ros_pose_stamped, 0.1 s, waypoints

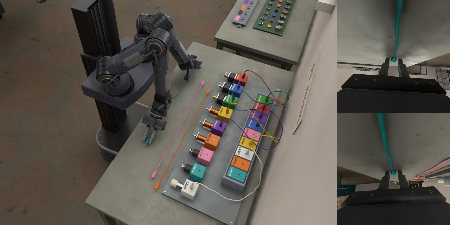R 338 -343 17, -1 -77 -64, 100 -2 0, 24. L 343 267 17, -2 77 -64, -100 -2 0, 24. Base. Camera 762 -991 1262, -26 54 -80, 90 43 0
right_pose: {position: {x: 0.3380, y: -0.3430, z: 0.0169}, orientation: {x: 0.646, y: 0.634, z: -0.302, w: 0.299}}
right_gripper: {position: 0.0236}
left_pose: {position: {x: 0.3430, y: 0.2666, z: 0.0165}, orientation: {x: -0.647, y: 0.635, z: 0.303, w: 0.295}}
left_gripper: {position: 0.0236}
base: {forward: 0.0000, left: 0.0000, turn_left: 0.000}

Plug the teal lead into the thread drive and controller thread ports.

right_pose: {position: {x: 0.3376, y: -0.3434, z: 0.0171}, orientation: {x: 0.647, y: 0.638, z: -0.296, w: 0.296}}
right_gripper: {position: 0.0000}
left_pose: {position: {x: 0.3428, y: 0.2658, z: 0.0173}, orientation: {x: -0.646, y: 0.637, z: 0.301, w: 0.295}}
left_gripper: {position: 0.0000}
base: {forward: -0.0001, left: 0.0001, turn_left: 0.000}
